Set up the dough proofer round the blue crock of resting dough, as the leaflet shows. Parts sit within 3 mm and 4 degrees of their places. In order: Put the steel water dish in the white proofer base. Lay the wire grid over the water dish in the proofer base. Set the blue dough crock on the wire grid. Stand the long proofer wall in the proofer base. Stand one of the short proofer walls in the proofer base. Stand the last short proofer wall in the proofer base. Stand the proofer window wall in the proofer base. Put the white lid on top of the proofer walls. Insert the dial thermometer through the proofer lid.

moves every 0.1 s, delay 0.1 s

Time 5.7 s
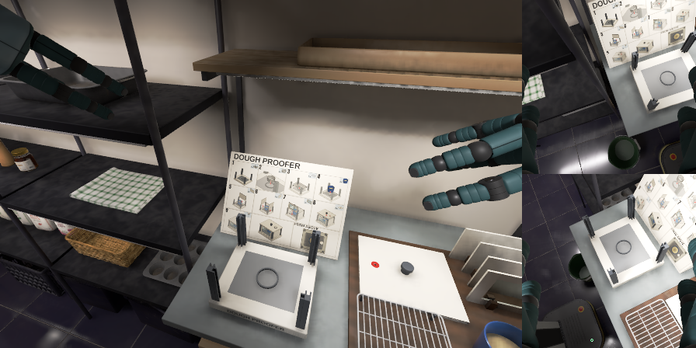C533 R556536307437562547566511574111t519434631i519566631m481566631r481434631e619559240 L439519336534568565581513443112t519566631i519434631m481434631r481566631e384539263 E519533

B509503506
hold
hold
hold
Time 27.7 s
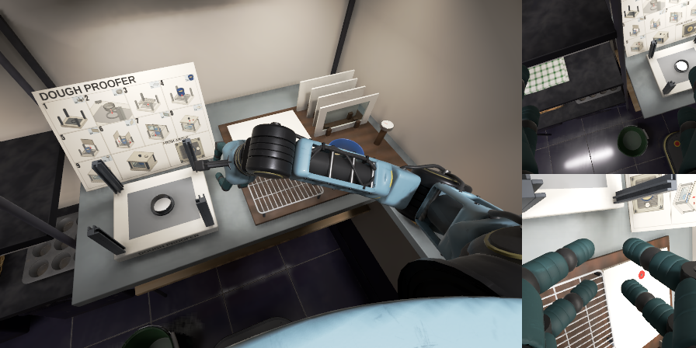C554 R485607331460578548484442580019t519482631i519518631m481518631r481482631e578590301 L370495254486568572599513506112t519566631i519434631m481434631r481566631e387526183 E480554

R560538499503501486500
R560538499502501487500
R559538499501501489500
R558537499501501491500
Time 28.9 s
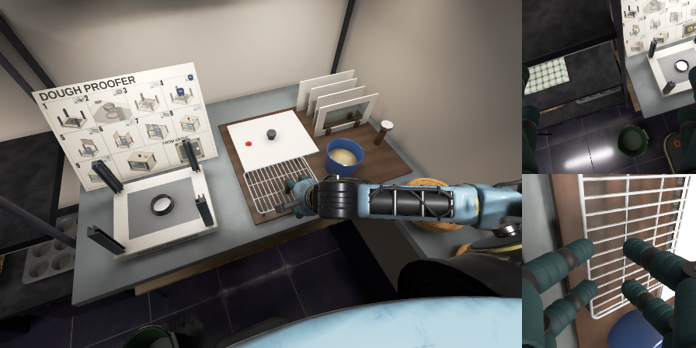C554 R526639331481583552471444578020t519482631i519518631m481518631r481482631e609575286 L370495254486568572599513506112t519566631i519434631m481434631r481566631e387526183 E480554

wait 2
Rt500494500i500506500m500506500r500494500
Rt500493500i500507500m500507500r500493500
R501500499
Rt500498500
R501501499
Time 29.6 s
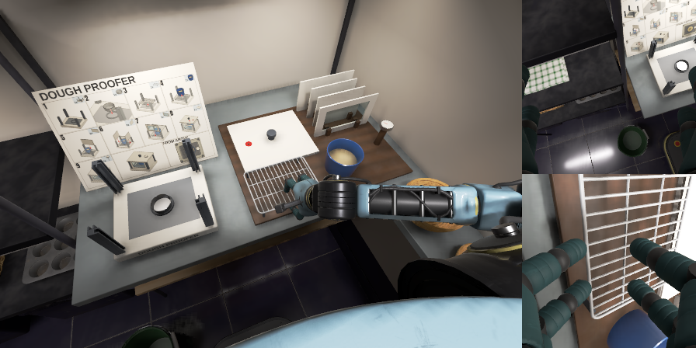C554 R526639331481583552471444578032t519475631i519524631m481524631r481476631e609575286 L370495254486568572599514506112t519566631i519434631m481434631r481566631e387526183 E480554

R501506500
R500512501
R500517502
R499519502
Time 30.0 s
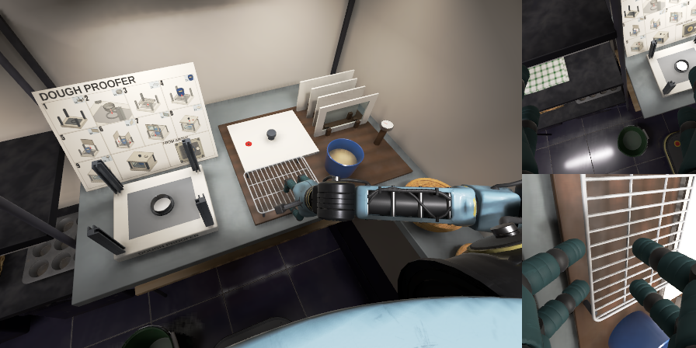C554 R526641331481583552471444578033t519475631i519525631m481525631r481476631e608577286 L370495254486568572599514506112t519566631i519434631m481434631r481566631e386526183 E480554

R499519503
R499517504
R498512507e493506504
R497507510
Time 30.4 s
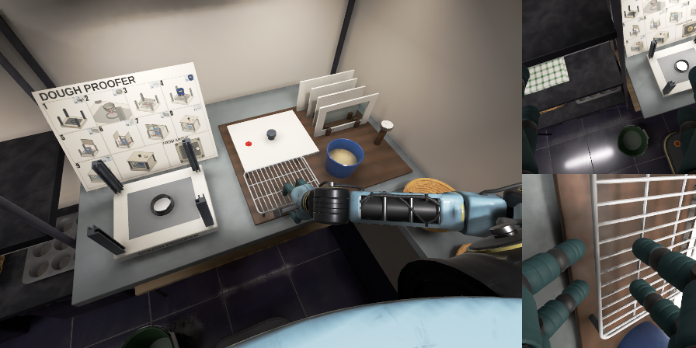C554 R525648333481583552471444578033t519475631i519525631m481525631r481475631e607580285 L370495254486568572599514506112t519566631i519434631m481434631r481566631e387526183 E480554

R497503508
hold
hold
R501499500
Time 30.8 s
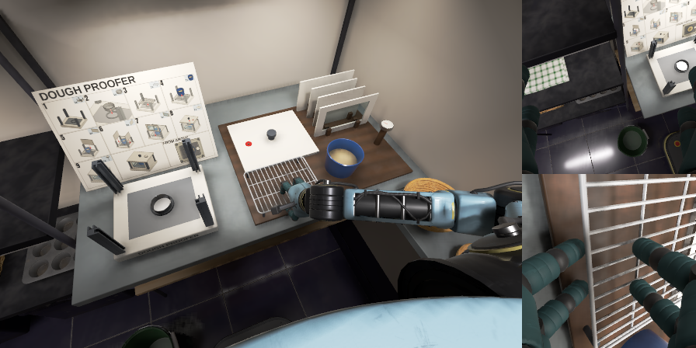C554 R524649335481583552471444578033t519475631i519525631m481525631r481475631e605581286 L370495254486568572599513506112t519566631i519434631m481434631r481566631e387526183 E480554

hold
hold
Rt500505500i500495500m500495500r500505500
hold
Rt500505500i500495500m500495500r500505500
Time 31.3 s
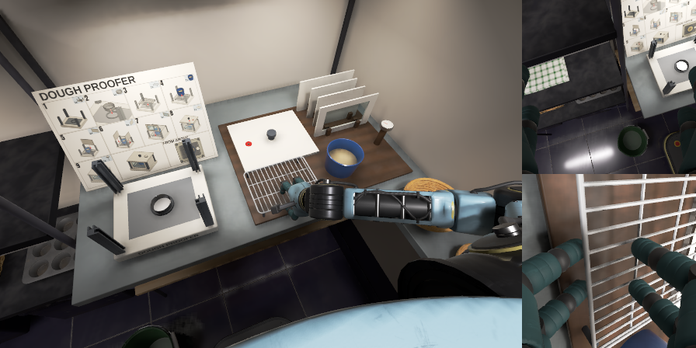C554 R524649335481583552471444578027t519479631i519522631m481522631r481478631e605581287 L370495254486568572599514506112t519566631i519434631m481434631r481566631e387526183 E480554

Rt500498500i500495500m500495500r500505500
Ri500495500m500495500r500505500
Ri500495500m500495500r500501500
Rt500499500i500495500m500495500r500499500
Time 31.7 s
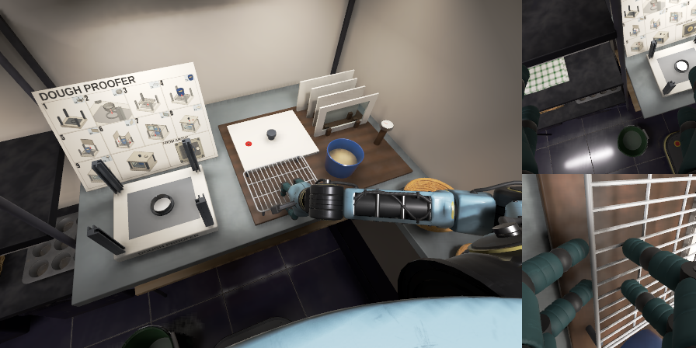C554 R524649335481583552471444578023t519477631i519517631m481517631r481482631e605581287 L370495254486568572599514506112t519566631i519434631m481434631r481566631e387526183 E480554

Ri500495500m500494500
Ri500494500m500494500
Ri500499499m500499499r500502499
Rt500505499i500493497m500492497r500510497
Rt500506498i500492496m500491496r500512496
Rt500506498i500491496m500490496r500513496
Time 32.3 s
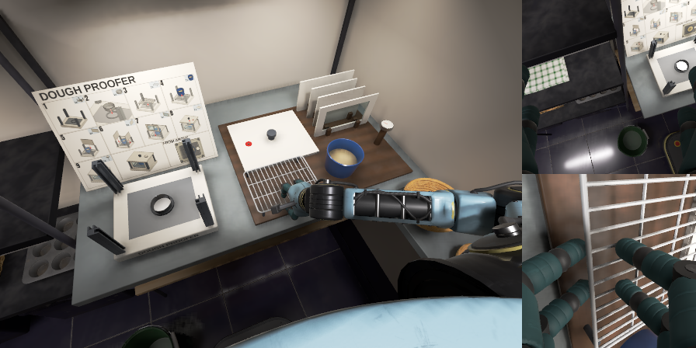C554 R524649335481583552471444578017t519479631i519512631m481512631r481480632e605581287 L370495254486568572599514506112t519566631i519434631m481434631r481566631e387526183 E480554

Rt500506498i500491496m500489495r500514495
R500495501i500490496m500488495r500515495
R499484504t500507498i500490496m500488495r500516494
R498475508t500508498i500489496m500488495r500517494
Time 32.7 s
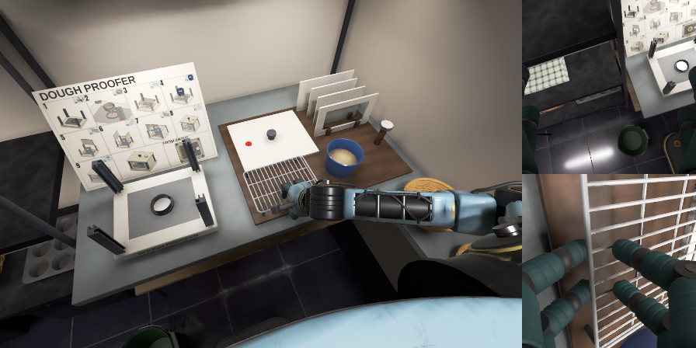C554 R524648336480583553471444578014t519480630i519510629m481510630r481481631e605581287 L370495254486568572599514506112t519566631i519434631m481434631r481566631e387526183 E480554

R496470512i500489496m500488495r500517493
R495470514t500507498i500489495m500488495r500517493
R494470517i500489495m500488495r500517493
R493472519t500506498i500489495m500489495r500516493
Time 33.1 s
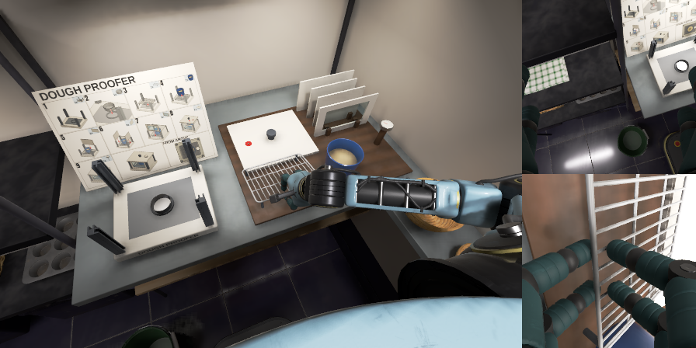C554 R523638340480583553471444578004t519485629i519505628m481505628r481486630e605578290 L370495254486568572599514506112t519566631i519434631m481434631r481566631e386526183 E480554

R493473521
R492475523i500492496
R492478525
R492478525
